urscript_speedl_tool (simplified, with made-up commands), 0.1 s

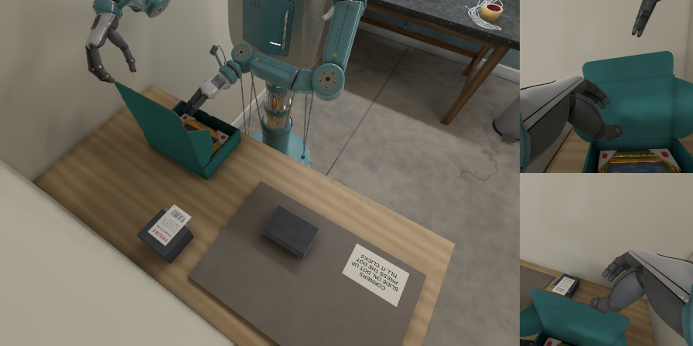R -369 504 621, 31 87 -38, -64 -10 -76, 49, tips 15 15 125, 21 79 125, 4 79 125. L -224 677 670, -70 69 -18, 17 41 90, 50, tips 15 -14 124, 21 -79 125, 4 -79 125. Base. Camera 922, -1 85 52, 100 1 0

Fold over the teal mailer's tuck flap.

right: speedl(in_tool([0.078, 0.047, 0.072, 0.09, -0.40, -0.99]), a=5)
right: rq_move(125)
right: set_thumb([0.000, 0.000, 0.000])
right: set_index([0.000, 0.000, 0.000])
right: set_middle([0.000, 0.000, 0.000])
left: speedl(in_tool([0.016, 0.116, 0.073, 0.19, -0.33, 0.96]), a=5)
left: rq_move(122)
left: set_thumb([0.000, 0.000, 0.000])
left: set_index([0.000, 0.000, 0.000])
left: set_middle([0.000, 0.000, 0.000])
set_base([0.000, 0.000, 0.00])
